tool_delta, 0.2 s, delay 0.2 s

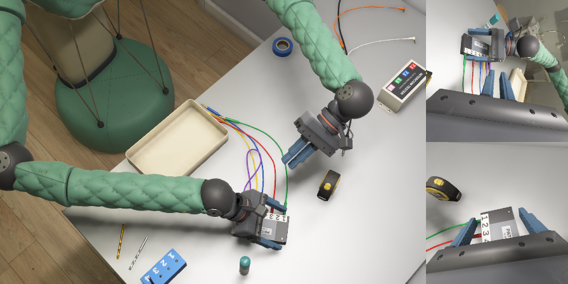R 133 1261 403, 75 64 -15, -19 -1 -98, 92. L 156 1130 526, -68 57 -47, -73 -60 33, 13. Camera 1289, -2 89 46, 100 3 0

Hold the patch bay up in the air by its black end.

R500500501500500500460 L500500500
